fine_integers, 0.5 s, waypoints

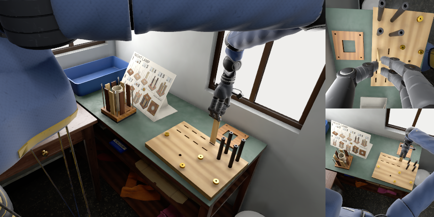R 741 -405 965, -6 2 -100, -97 23 6, 0, tips 0 -12 176, 15 10 178, -15 10 178. Camera -178 -670 1611, 70 44 -56, 56 -83 5
74124,-40474,96536,19305,-24362,-850,16,0,-1240,17623,1517,1019,17778,-1517,1033,17795

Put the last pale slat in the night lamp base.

72655,-24838,103549,23210,-20459,-624,0,0,561,16749,1517,-378,17108,-1517,-367,17199
